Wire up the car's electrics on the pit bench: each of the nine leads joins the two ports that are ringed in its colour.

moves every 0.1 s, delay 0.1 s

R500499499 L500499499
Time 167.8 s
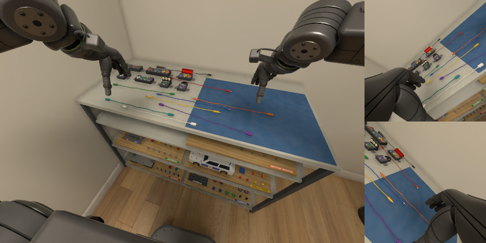C547 R554560340500600500524500597081t513490603i518589604m503590605r489590602l476588586e601511261 L452550335500600500477500403081t513510603i518411604m503410605r489410602l476412586e382523276 E514547

Lm500501500
Li498500500m500516499r500509501l500502501
Li497500500m500537488r500536496l502520506
R501500498 Li496500500m501547468r502554473l505545497
Li497500500m502536463r502544457l506552473
Lm501516473r502520462l504533460
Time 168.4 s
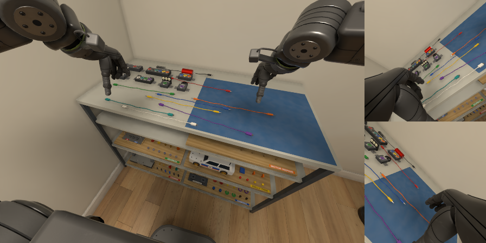C547 R554560339500600499524501597081t513490603i518589604m503590605r489590602l476588586e601511261 L452550336500600500477500403063t513510603i514411604m504460577r491464578l481457583e382523276 E514547

Li499500500
Lm500501495l500500488
Li500501500m500500496r500500496l500499496
R507500494503497502500 Lt500494501i500506501
R518501485507494505500 Lt500491500i500511497
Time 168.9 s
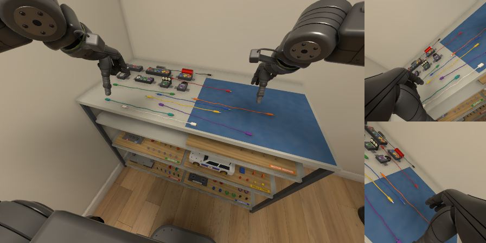C547 R555560339499600501522499597081t513490603i518589604m503590605r489590602l476588586e602511260 L452550336500600500477500403055t513507604i513416605m505463563r491467556l482467551e382523276 E514547

R530501476511490508500 Lt500488495i500514490
R537502470513487510500 Lt500487488i500513487
R540502467514486511500 Lt500489487i500510490
R540503467515486511500 Lt501489491i501510496
R540503468515486511500 L500500499t501489496i501510499
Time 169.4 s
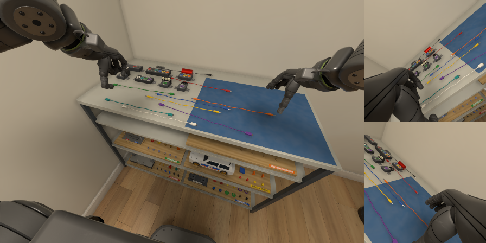C547 R568561329484597517507484598081t513490603i518589604m503590605r489590602l476588586e620527238 L452550336500600500477500403029t513490592i513434592m505463563r491467556l482467550e381523276 E514547

R540503468515486511500 Lt501490499i501505500
R540503468514486511500 Lt501491500i501505500
R541503468514486511500 Lt500499499i501504498r500500499l500500499
R540505468512489508500 Lt500489496i502515493m501500498r500500498l500500498
R538506467508493505500 Lt500502500i500502500m501500500r500500499l501500500
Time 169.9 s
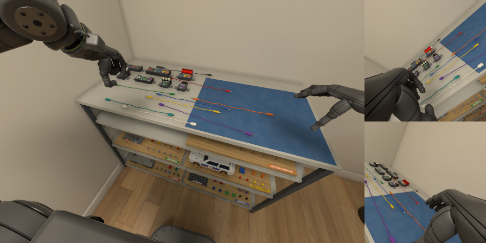C547 R586562315464587532491462592081t513490603i518589604m503590605r489590602l476588586e625549212 L452550336500600500477500403007t514476589i515449588m505463561r492467555l482467549e381523277 E514547

R533509464501500499500e491534463 Lt500499501
R530511462493506495500e491528470 Lt500495499i500503500m499500500l501500500
R527512461488511491500 Lt500500501i499497501m499500500r500500501l500500501
R526514461485513489500 Lt500501500
R527514461484515488500 Lm500500501
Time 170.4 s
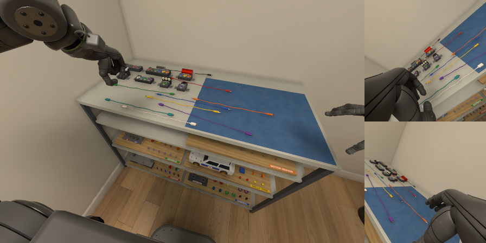C547 R598567300472592528497470595081t513490603i518589604m503590605r489590602l476588586e621561198 L452550336500600500477500403009t514476590i515445591m505464562r492467556l482467550e381523277 E514547

R527514461484515488500
R527514461484515488500
R527515461484515488500e491502480
R526514462484514488500e492495480
R525513464485514489500e492490480
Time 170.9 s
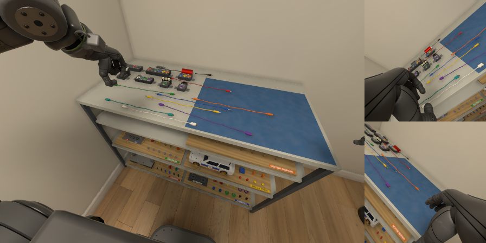C547 R610574283492599510514491599081t513490603i518589604m503590605r489590602l476588586e617565189 L452550336500600500477500403011t514477590i514443591m505464563r492467556l482467551e381523277 E514547

R519510473488510491500e494488484
R511505484e497493492
Re499495497
R501500498499501499500
hold
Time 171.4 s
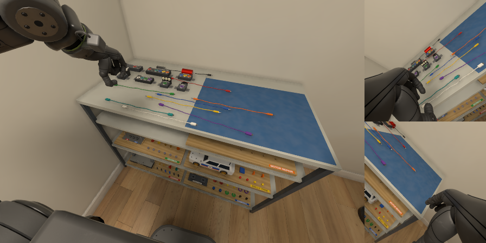C547 R616577276500600500523500597081t513490603i518589604m503590605r489590602l476588586e615562185 L452550336500600500477500403011t514477590i514443591m505464563r492467556l482467551e382523277 E514547

hold
hold
hold
R499499499 L499499498
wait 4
B503502498
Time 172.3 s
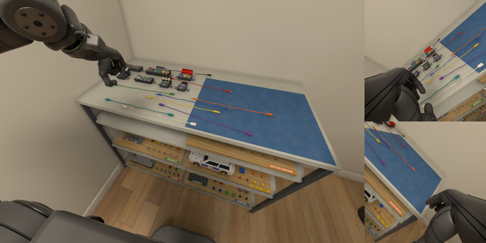C547 R616577276500600500523500597081t513490603i518589604m503590605r489590602l476588586e615562185 L452550336500600500477500403011t514477590i514443591m505464563r492467556l482467551e381523277 E514547

B510508493
R499499500 L499500500 B519516486
B528523480
B537529475
B544534470
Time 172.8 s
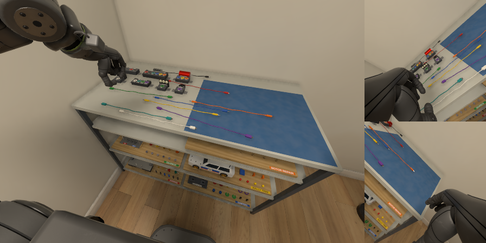C547 R615576276500600500523500597081t513490603i518589604m503590605r489590602l476588586e613562187 L451550336500600500477500403011t514477590i514443591m505464563r492467556l482467551e380524281 E514547

B549538466
B551540464
B552541464
B551539465
B548537467
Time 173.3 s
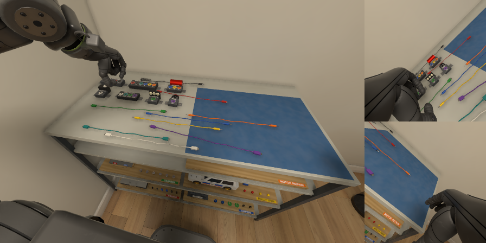C547 R616576276500600500523500597081t513490603i518589604m503590605r489590602l476588586e616562185 L452550336500600500477500403011t514477590i514443591m505464563r492467556l482467551e382523277 E514547

B542533470
B535528475
B526521481
B517514488
hold
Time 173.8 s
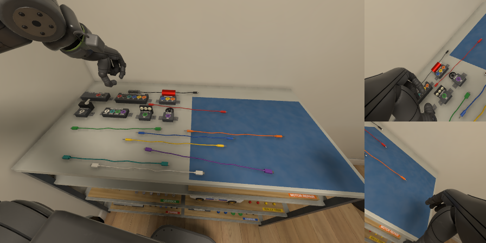C547 R616576275500600500523500597081t513490603i518589604m503590605r489590602l476588586e615562183 L452551335500600499477499403011t514477590i514443591m505464563r492467556l482467551e382523276 E514547

hold
hold
hold
hold
hold
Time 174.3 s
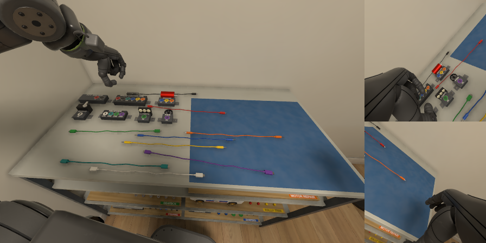C547 R615577276500600500523500597081t513490603i518589604m503590605r489590602l476588586e615562185 L452550336500600500477500403011t514477590i514443591m505464563r492467556l482467551e381523277 E514547

hold
hold
hold
hold
hold
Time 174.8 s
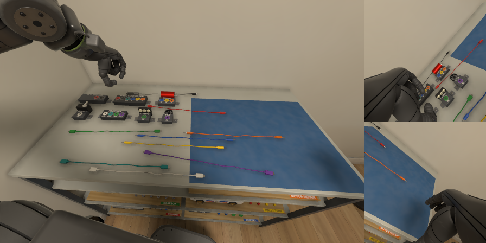C547 R616577276500600500523500597081t513490603i518589604m503590605r489590602l476588586e615562185 L452550336500600500477500403011t514477590i514443591m505464563r492467556l482467551e381523277 E514547

L510505503500500498500t499506500i499495500e505498508
L522511507500499497500i499494500e510497517
L536518511499499495500e518492526
L545523515499498493500t500502500
L551525517499498492500
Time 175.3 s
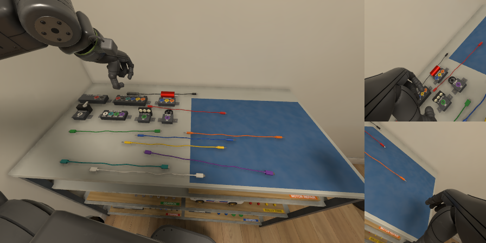C547 R616576276500600500523500597081t513490603i518589604m503590605r489590602l476588586e615562185 L462555339504600499478500402020t513483590i514438591m505464563r492467556l482467551e387521284 E514547

L553527517499498492500
L554527517499498491500
L554528517499498491500
L554528518499498491500e543492533
L554528518499499491500e545495532
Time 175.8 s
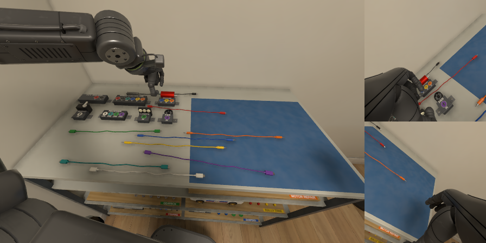C547 R615577276500600500523500597081t513490603i518589604m503590605r489590602l476588586e615562185 L485567347516599497481500402020t513483590i514437591m505464563r492467556l482467551e403515298 E514547

L554527518499499491500
L554527518500498491500
L554527518500498491500
L554528518500498491500
L554528518499498491500e549517525
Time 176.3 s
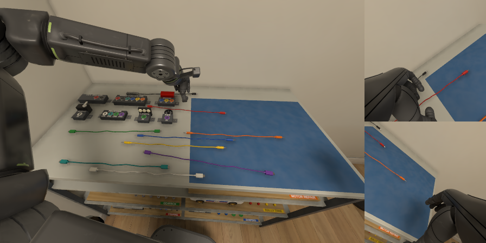C547 R615577276500600500523500597081t513490603i518589604m503590605r489590602l476588586e615562184 L506578354526596496483500401020t513483590i514437591m505464563r492467556l482467551e422517311 E514547

L554527518499498491500e549519522
L554527518499498491500e550523520
L553527519500498491500e549526517
L553527519500497491500
L552528518500497492500
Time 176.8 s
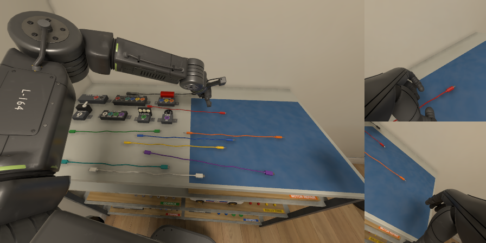C547 R615577276500600500523500597081t513490603i518589604m503590605r489590602l476588586e615562184 L530590362537593494486500401020t513483590i514437591m505464563r492467556l482467551e443527319 E514547

L545531515500498493500
L535535511500499494500e531541507
L521537507e521541506
L511535503e514534504
L503524501501499499500
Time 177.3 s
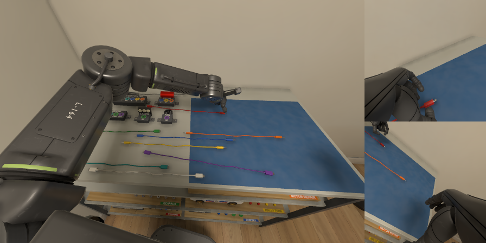C547 R615577276500600500523500597081t513490603i518589604m503590605r489590602l476588586e615562184 L546604367545589494487499401020t513483590i514437591m505464563r492467556l482467551e455542322 E514547

hold
hold
hold
hold
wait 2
L498499501
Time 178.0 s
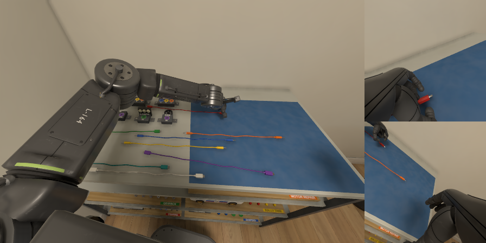C547 R615577276500600500523500597081t513490603i518589604m503590605r489590602l476588586e615562184 L547609367545589495488500401020t513483590i514437591m505464563r492467556l482467551e456545323 E514547

hold
hold
hold
hold
L497505506t501495500i501505500
L495511513
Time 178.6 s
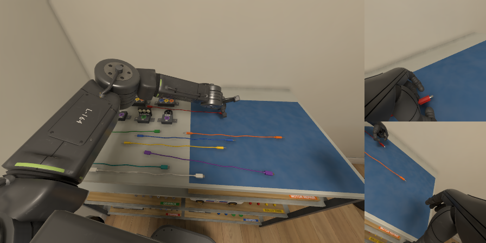C547 R615577276500600500523500597081t513490603i518589604m503590605r489590602l476588586e615562184 L546609368545589495488500401019t514482590i514438591m505464563r492467556l482467551e456545323 E514547

L494517517i501505500
L495518515
L496517509
L498513503i500504499m500500499r500500499l500500499
L498509500t501490496i502512494m500500498r500500498l500500498
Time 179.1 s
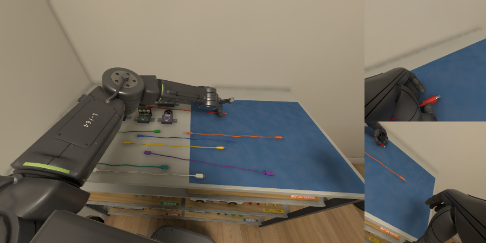C547 R615577276500600500523500597081t513490603i518589604m503590605r489590602l476588586e615562184 L545617373545589495488500401011t514478590i515445591m505464562r492467556l482467550e458551323 E514547

Lt500499499i500502499m501500500r500499500l500500499
Lt500501501i499496502m500500501
Lr500500501l500500501
L499499499
Li500499500
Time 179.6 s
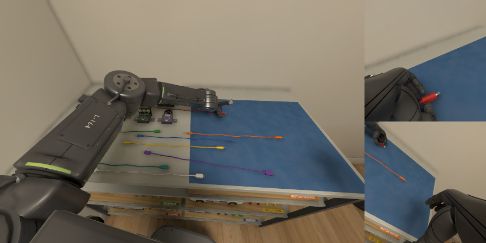C547 R615577276500600500523500597081t513490603i518589604m503590605r489590602l476588586e615562184 L545618374545589495488500401011t515477590i514444592m505464562r492466556l482467550e458552323 E514547

hold
hold
L500499499
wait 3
Lt500497500i500503500
Lt500495500i500505500
hold
